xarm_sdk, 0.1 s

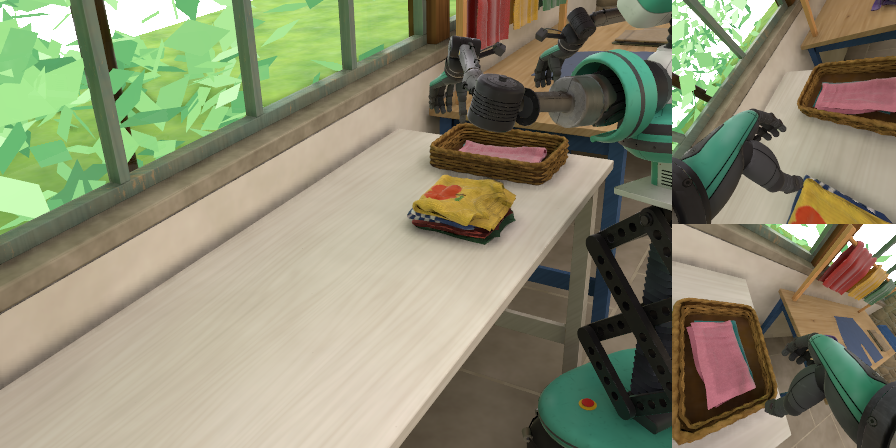R 481 -8 235, 1 5 -100, 98 -21 0, 75, tips 15 2 125, 22 92 125, 4 92 125, -12 93 122, -27 92 108. L 441 333 242, -1 -6 -100, -99 15 0, 76, tips 15 -2 124, 21 -92 125, 4 -92 125, -13 -92 122, -27 -94 108. Base. Camera -1110 1404 880, 81 -37 -45, -45 -89 -7
right.set_servo_cartesian([480.7, -7.7, 234.6, 179.9, -3.0, 77.9])
right.set_gripper_position(667)
right.move_thumb(14.8, 1.7, 124.5)
right.move_index(21.5, 92.2, 125.4)
right.move_middle(3.8, 92.0, 125.3)
right.move_ring(-12.5, 92.7, 121.7)
right.move_little(-26.9, 92.3, 108.1)
left.set_servo_cartesian([440.5, 332.6, 241.6, -179.9, -3.3, -98.9])
left.set_gripper_position(669)
left.move_thumb(15.0, -1.5, 124.4)
left.move_index(21.5, -92.2, 125.5)
left.move_middle(4.0, -91.8, 125.1)
left.move_ring(-12.7, -92.4, 121.7)
left.move_little(-27.2, -93.6, 107.6)
base.move(0.0, 0.0, 0.0)

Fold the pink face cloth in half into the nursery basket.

right.set_servo_cartesian([480.1, -25.9, 240.4, 179.9, -2.0, 80.9])
right.set_gripper_position(721)
right.move_thumb(14.9, -1.4, 124.5)
right.move_index(21.5, 95.4, 125.3)
right.move_middle(3.9, 95.3, 125.3)
right.move_ring(-12.5, 94.7, 121.7)
right.move_little(-27.8, 96.4, 106.4)
left.set_servo_cartesian([396.8, 357.1, 246.9, -179.9, -2.6, -95.0])
left.set_gripper_position(718)
left.move_thumb(14.9, 1.2, 124.4)
left.move_index(21.4, -95.0, 125.5)
left.move_middle(4.0, -94.9, 125.1)
left.move_ring(-12.7, -95.2, 121.7)
left.move_little(-28.2, -96.8, 106.9)
base.move(0.1, 0.0, 0.0)
